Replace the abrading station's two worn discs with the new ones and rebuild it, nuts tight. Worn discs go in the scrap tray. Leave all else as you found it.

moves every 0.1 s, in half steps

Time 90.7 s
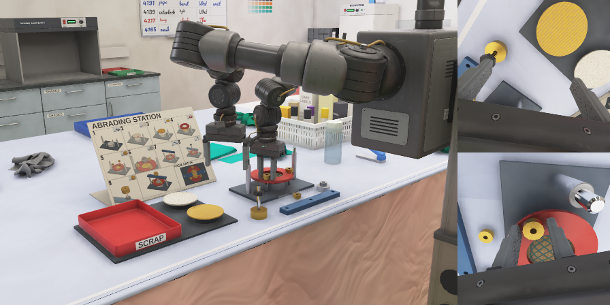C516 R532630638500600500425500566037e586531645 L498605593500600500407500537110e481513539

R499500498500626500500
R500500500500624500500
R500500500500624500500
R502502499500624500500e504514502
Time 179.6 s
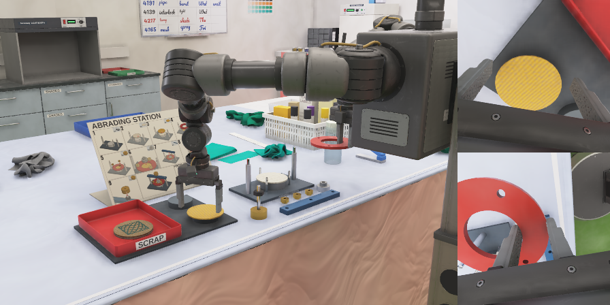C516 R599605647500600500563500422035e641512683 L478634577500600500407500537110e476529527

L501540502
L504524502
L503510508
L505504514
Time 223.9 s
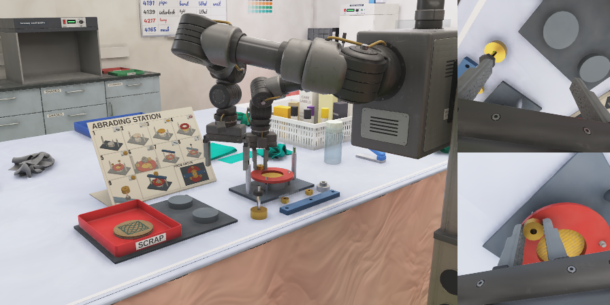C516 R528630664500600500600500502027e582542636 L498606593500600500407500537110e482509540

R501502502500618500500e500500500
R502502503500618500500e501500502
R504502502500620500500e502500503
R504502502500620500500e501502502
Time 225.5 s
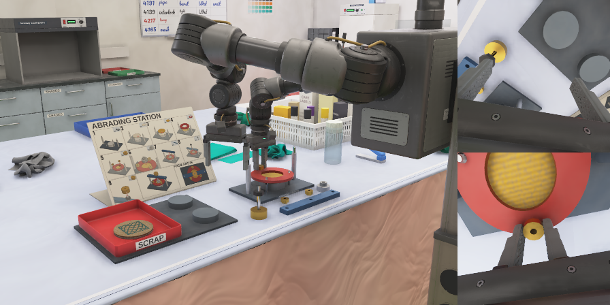C516 R527630665500600500422500438027e581543635 L498606593500600500407500537110e482509540

hold
hold
hold
hold
R502498499500500500500
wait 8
R502498499500500500510
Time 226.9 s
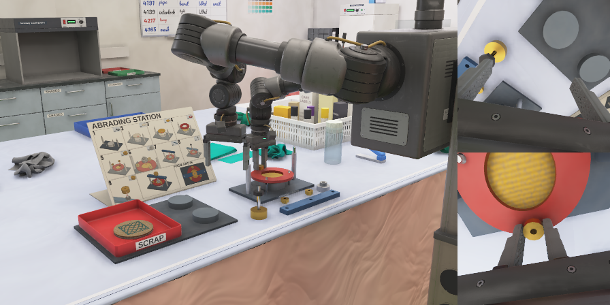C516 R527630665500600500421500438027e581543635 L498606593500600500407500537110e482509540

hold
hold
R500500500
R500486500500494500500
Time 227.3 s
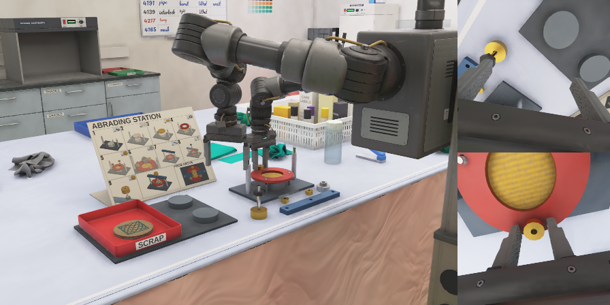C516 R528630664500600500421500438037e581543635 L498605593500600500407500537110e482509540

R502454499499484498500
R507440490499460498503
R514458469500422500500
R522486449500394500500e539442566
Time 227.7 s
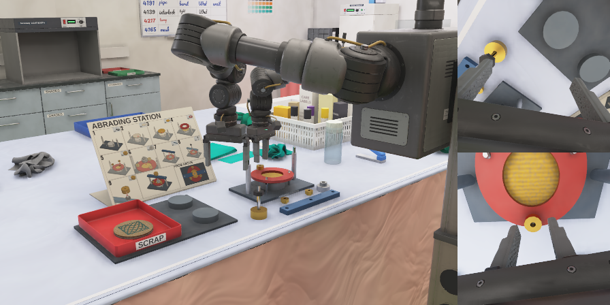C516 R528622663500600500435500424040e585534643 L498606593500600500407500537110e482509540

R524498439498382501500e532446549
R526502435499378498500
R525504434499376498500
R525504434500374500500
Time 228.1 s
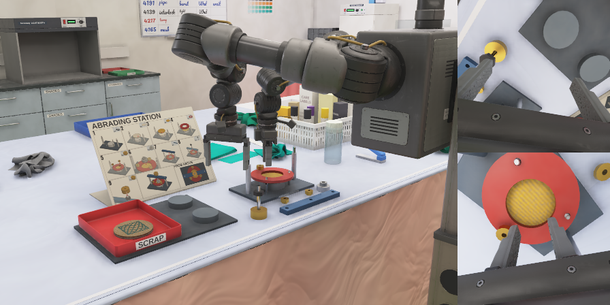C516 R533622651500600501511501401040e589524649 L498605593500600500407500537110e482509540

R526504435497376500500
R528504437499378498500e499474496
R526504435499378498500e499488498
R524502435500378500500e498494497
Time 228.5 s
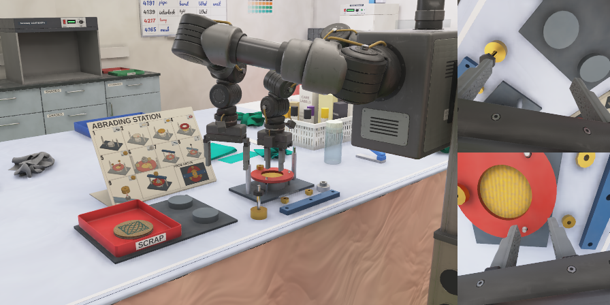C516 R539623637500600500588500453040e589519649 L498606593500600500407500537110e482509540

R524502435500376500500e496494495
R525506436500376500500e492490486
R524508442500376500500e490492483
R520522453500394500500e489510486
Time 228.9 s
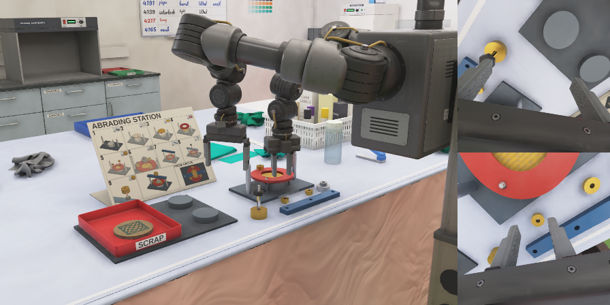C516 R543624624500600501593500537040e588517647 L498606593500600500407500537110e482509540

R512550466499436498500e491548494
R507566482499476498500
R504546495
hold
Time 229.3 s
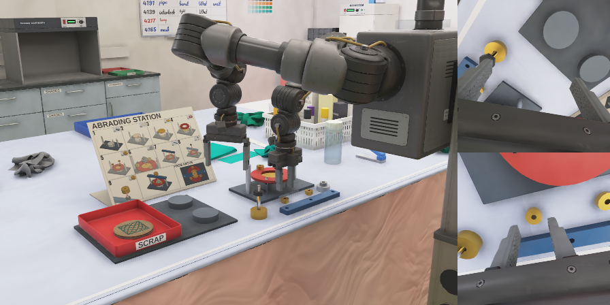C516 R545634619501600500579500562040e586526645 L498606593500600500407500537110e482509540

hold
hold
hold
R500532500501506502500e504542505
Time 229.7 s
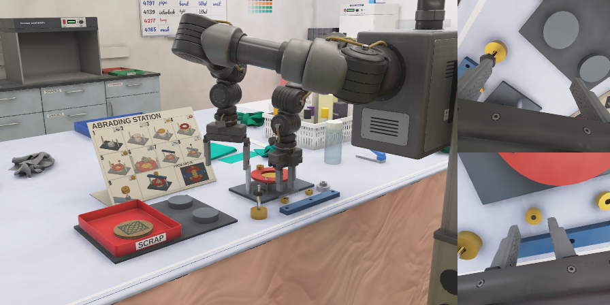C516 R545633619500600500579500562040e586526646 L498605593500600500407500537110e482509540

R500560500500510503500e502568503
R503564500e503568500
R500540503e499538496
R500522500
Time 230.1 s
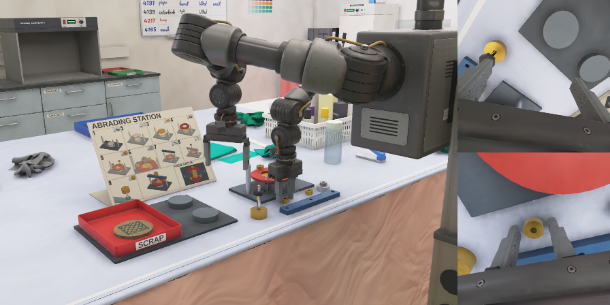C516 R545643620499600500581501558040e587537646 L498606593500600500407500537110e482509540

hold
hold
hold
R500498500500500500475
hold
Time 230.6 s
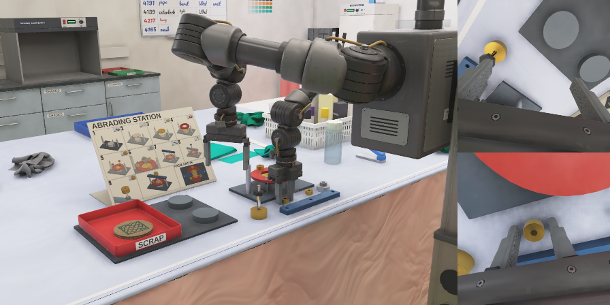C516 R545645619499600500581501558040e587538646 L498606593500600500407500537110e482509540

hold
hold
hold
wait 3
R500476500500494500500
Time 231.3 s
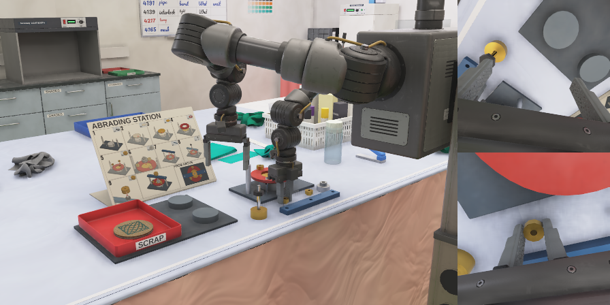C516 R545645619499600500581501558026e587538646 L498606593500600500407500537110e482509540

R500452500500482500500
R500430500500444500500
R502426499500404500500
R498422501500382500500e500426497
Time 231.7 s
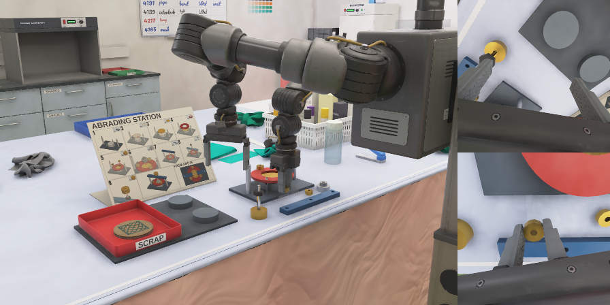C516 R545633619499600500555501583026e587526647 L498606593500600500407500537110e482509540

R498428507502378499500
R486444521499378498500
R475462536499378498500e500462493
R461482552500378500500
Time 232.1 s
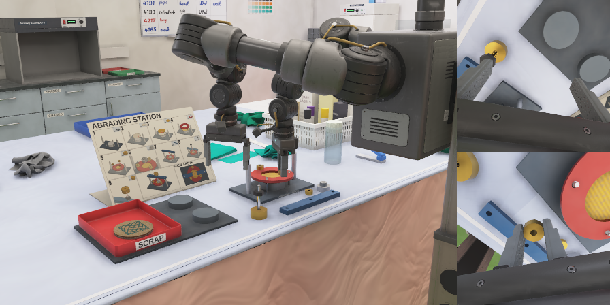C516 R542621623500600499473501596026e587514645 L498605593500600500407500537110e482509540

R456496561500378500500
R454502562500380500500e485500476
R456504558501382502500e490522490
R470522540500386503500e493542498
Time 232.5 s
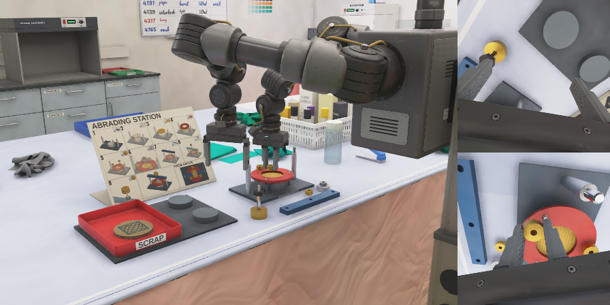C516 R533621635501600500411501545026e585515642 L498606593500600500407500537110e482509541

R487540520500392500500e495556504
R498534507500426500500e498546504
Re500518503
hold
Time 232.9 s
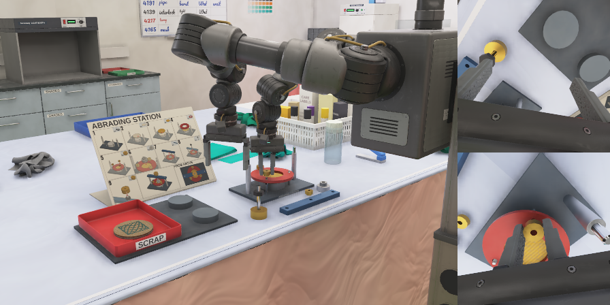C516 R531627638501600499400501494026e584523642 L498606593500600500407500537110e482509540

hold
hold
R500502500
R498506501501500502500
